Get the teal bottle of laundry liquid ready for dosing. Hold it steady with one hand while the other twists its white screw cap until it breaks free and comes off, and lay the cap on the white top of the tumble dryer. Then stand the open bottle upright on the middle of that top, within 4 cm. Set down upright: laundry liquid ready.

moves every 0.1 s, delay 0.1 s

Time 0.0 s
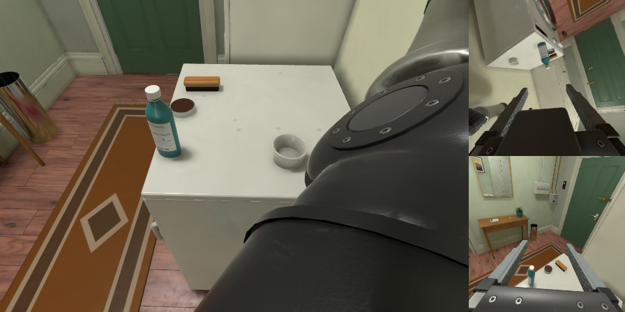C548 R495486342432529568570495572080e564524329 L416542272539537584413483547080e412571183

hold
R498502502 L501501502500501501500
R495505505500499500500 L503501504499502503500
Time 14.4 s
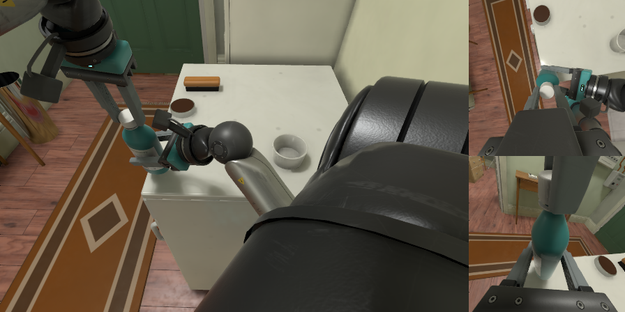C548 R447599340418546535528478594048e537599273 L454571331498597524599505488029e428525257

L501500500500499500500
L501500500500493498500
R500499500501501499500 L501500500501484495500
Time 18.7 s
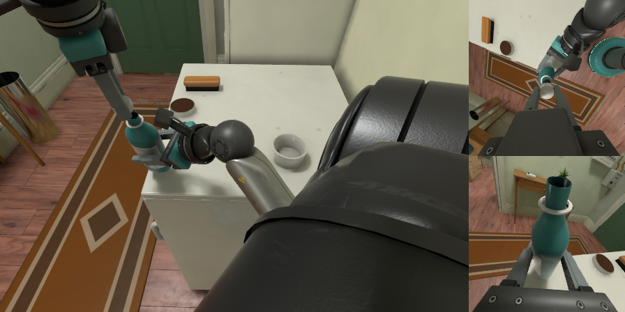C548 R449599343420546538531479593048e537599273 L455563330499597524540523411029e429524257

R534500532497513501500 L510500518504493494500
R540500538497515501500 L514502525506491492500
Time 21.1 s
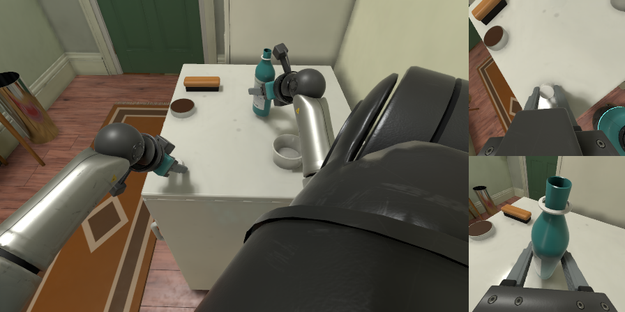C548 R514604406469555578593500537048e538594295 L464621347518584552581517444029e437564251

L500500500500500500517
hold
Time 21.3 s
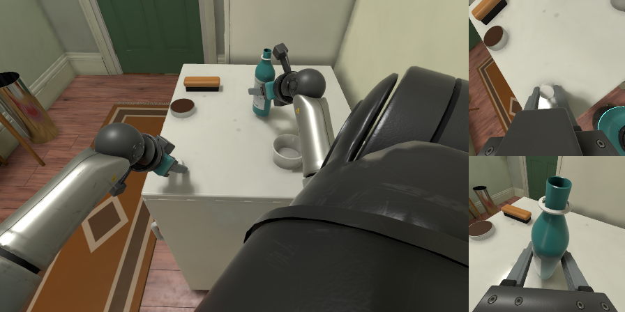C548 R514604406469555578593500537048e538594295 L464621347518584552581517444029e437564251

L500501499
hold
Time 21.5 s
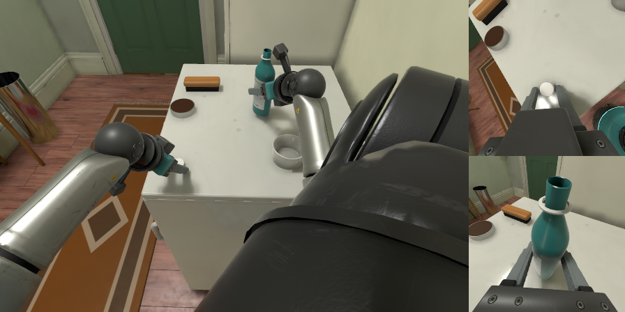C548 R515604406469555578593500537048e538594295 L464620347517583552581518445045e437564251

L501503498499500500505
hold
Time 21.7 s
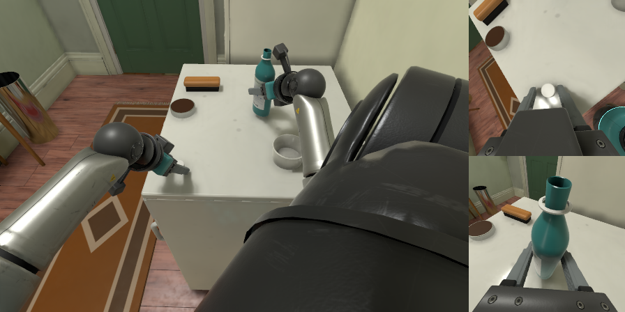C548 R514604406469555578593500537048e538594295 L463620347517583553581518445048e437564251

L502502497499501500504
R500502500 L502499496
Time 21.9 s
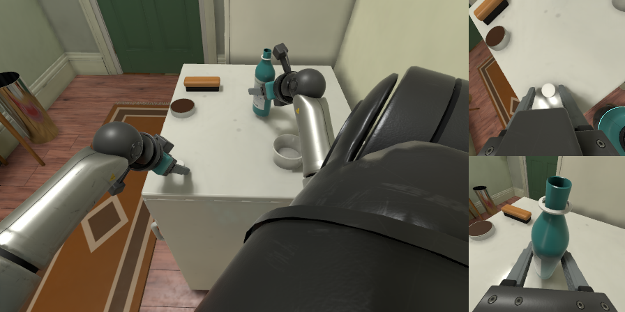C548 R515604406469555578593500537048e538594295 L463620347517583552581518445051e437564251

R500506500 L501494495499500500507
R500508499 L499482494
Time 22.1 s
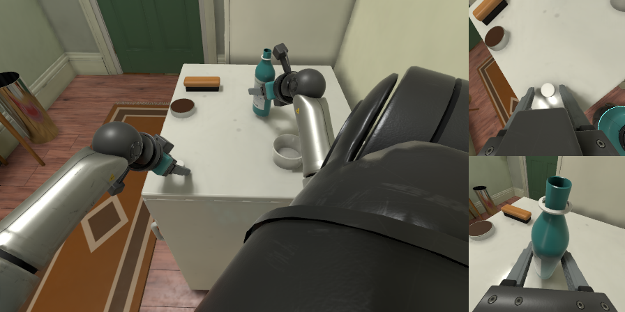C548 R514605406469555578593500537048e538594295 L464620346518584552581517444057e436564251

R500507499 L497471492500500500511
R500504500 L498463488500500499500
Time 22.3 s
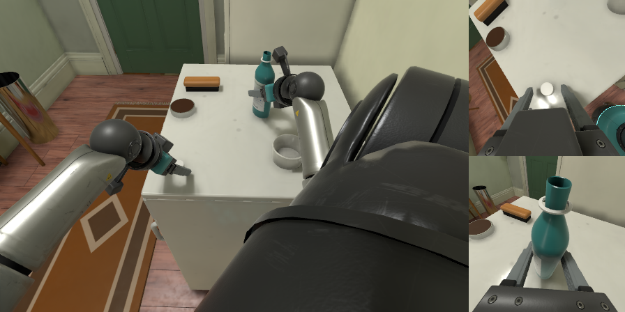C549 R514607406469555578593500537048e538594294 L463615345518584552581517444063e433562249

R500502500 L500458485500500499510
L502459484
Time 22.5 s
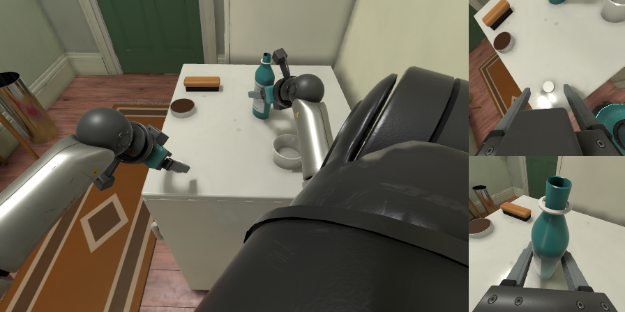C548 R515607406469554578593500537048e538594295 L463607342518584552581517444074e429560248

L504465485500500500503e490494495
L504475488e497501497
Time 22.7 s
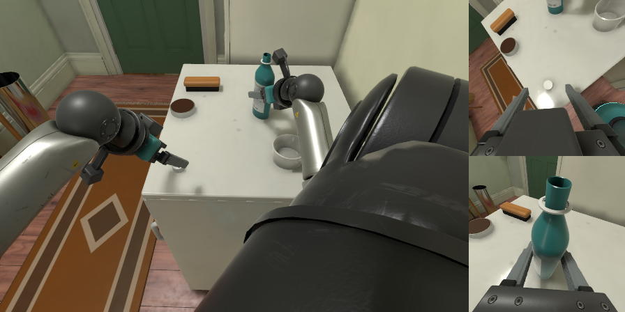C548 R515607406469554578593500537048e538594295 L463598339518584552581517444080e426559247

L503485492e501505498
L501493497
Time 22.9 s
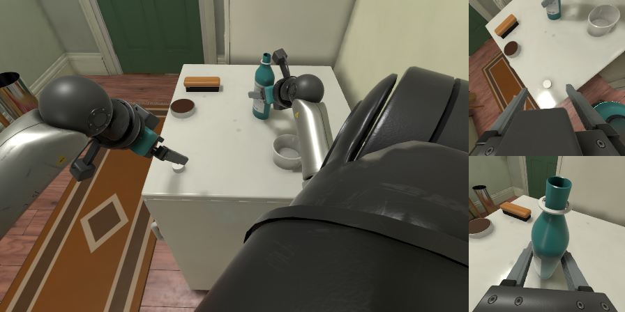C548 R514607406469554578593500537048e538594295 L464593336518584552581517444080e426560246

hold
L500500500
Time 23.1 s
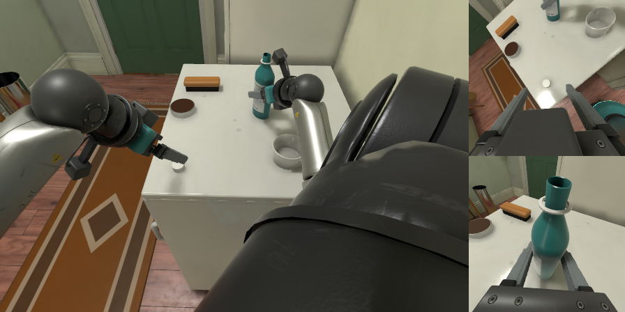C548 R515607406469554578593500537048e538594295 L464592336518584552581517444080e427560246

hold
R500500500
hold
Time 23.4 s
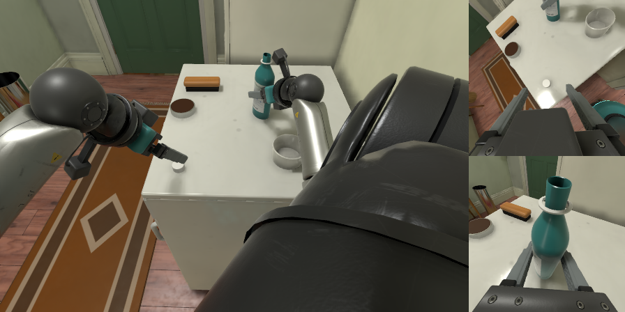C548 R515607406469555578593500537048e538594295 L464592336518584552581517444080e427560246

hold
hold
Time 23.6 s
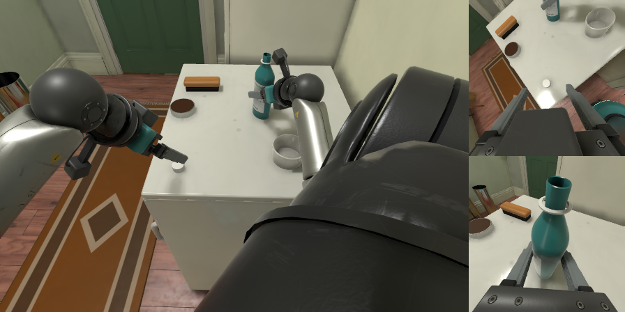C548 R515607406469555578593500537048e538594295 L464592336518584552581517444080e426560246

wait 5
R500500500500500500533
R500501500
hold
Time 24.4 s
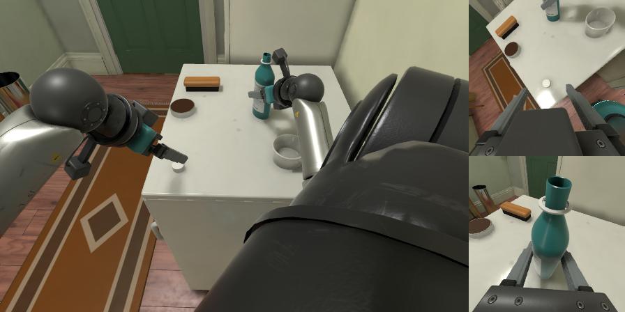C548 R515607406469555578593500537054e538594295 L464592336518584552581517444080e426560246

hold
hold
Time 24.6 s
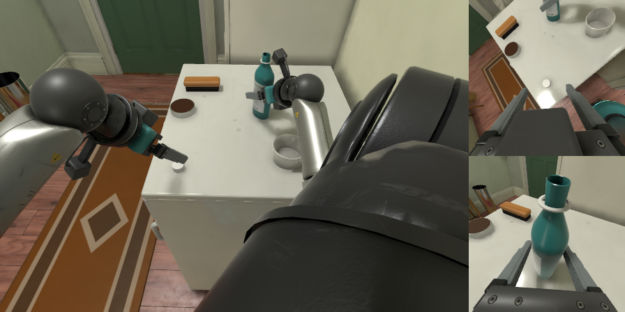C548 R515607406469555578593500537072e538594295 L464592336518584552581517444080e426560246

hold
hold
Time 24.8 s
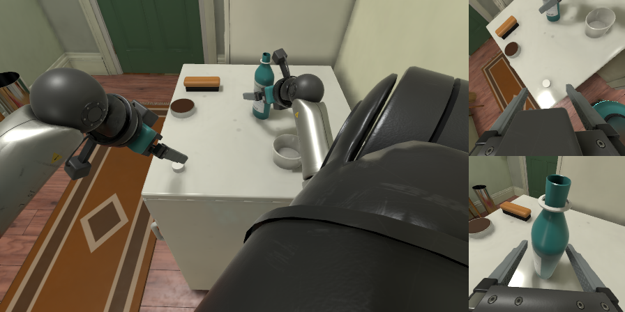C548 R515607406469555578593500537080e538594295 L464592336518584552581517444080e426560246

R500500499
R501500497
R503498493
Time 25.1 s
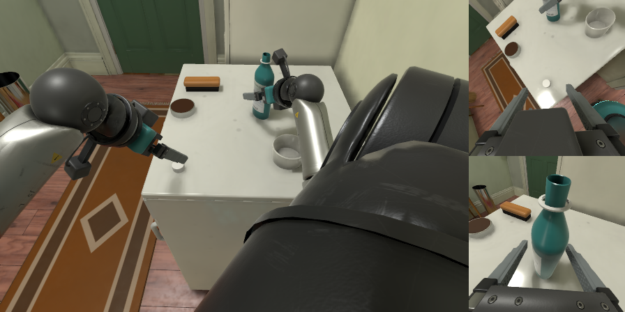C548 R515607406469555578593500537080e538595294 L464592336518584552581517444080e426560246

R505496486
R509492477
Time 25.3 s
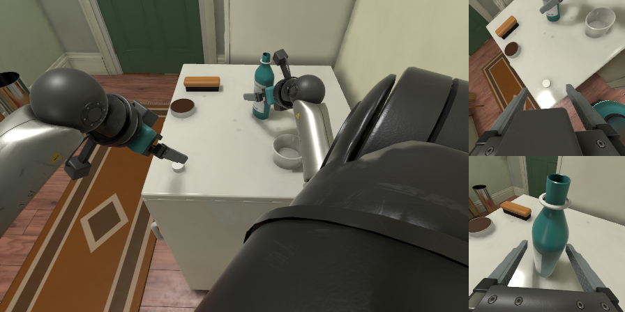C548 R515607404469555578593500537080e539595292 L464592336518584552581517444080e426560246

R512487469
R514481464
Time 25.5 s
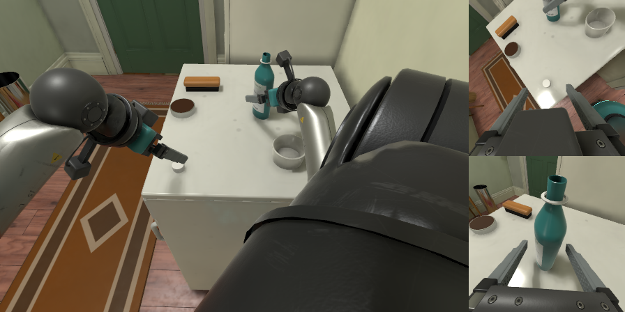C548 R517605398469555578593500537080e541596287 L464592336518584552581517444080e426560246

R514477465
R512476470
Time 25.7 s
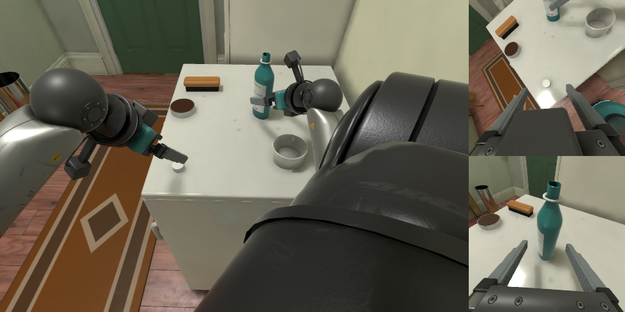C548 R521600391469555578593500537080e544597281 L464592336518584552581517444080e426560246

R509479478500500500500
R505484486
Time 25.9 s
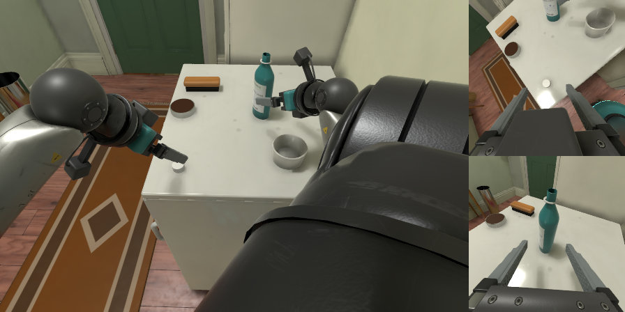C548 R523595385469554578593500537080e547596279 L464592336518584552581517444080e426560246

R502491493
R501497497
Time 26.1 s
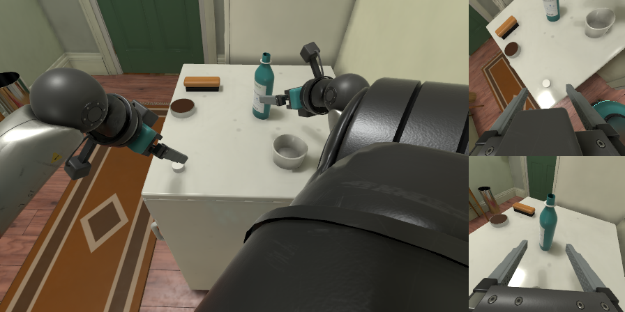C548 R524592382469554578593500537080e547596278 L464592336518584552581517444080e426560246

hold
hold
